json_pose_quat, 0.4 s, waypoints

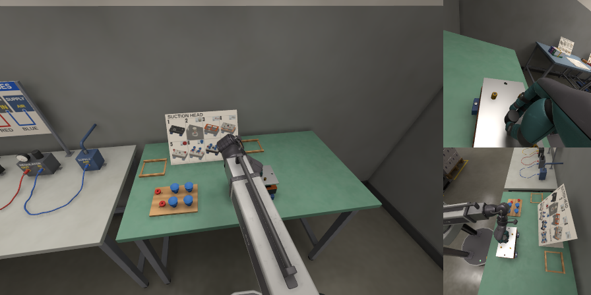R 592 -42 983, 22 -12 -97, -48 -88 0, 15, tips 15 29 122, 24 60 122, 7 58 123, -8 28 64, -17 31 57. Base. Camera 39 163 1612, 77 -7 -63, -9 -100 0
{"arm": {"position": [0.592, -0.042, 0.983], "rotation": [0.031, 0.960, -0.248, 0.124], "gripper": 0.015, "thumb": [0.015, 0.029, 0.122], "index": [0.024, 0.060, 0.122], "middle": [0.007, 0.058, 0.123], "ring": [-0.008, 0.028, 0.064], "little": [-0.017, 0.031, 0.057]}, "base": [0.000, 0.000, 0.000]}

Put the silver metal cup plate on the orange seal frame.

{"arm": {"position": [0.591, -0.042, 0.980], "rotation": [0.034, 0.961, -0.245, 0.125], "gripper": 0.001, "thumb": [0.019, 0.053, 0.113], "index": [0.022, 0.049, 0.119], "middle": [0.006, 0.046, 0.118], "ring": [-0.008, 0.028, 0.063], "little": [-0.016, 0.031, 0.058]}}
